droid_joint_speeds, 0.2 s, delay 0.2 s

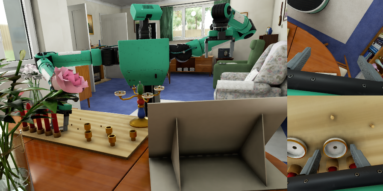R joints 90 70 -107 113 69 -68 67, 544 -399 30, 23 -8 -97, 32 95 0, 68. L joints 11 108 17 127 122 -101 41, 352 405 344, 0 0 -100, 0 100 0, 110. Torso joints 477. Base. Camera 1427 134 427, -96 -11 -26, -10 99 -5

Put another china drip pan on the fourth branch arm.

[0.00, 0.00, 0.00, 0.01, 0.01, -0.01, 0.00, 0.63, 0.00, 0.00, 0.00, 0.00, 0.00, 0.00, 0.00, 0.00, 0.000, 0.000, 0.000, 0.00]
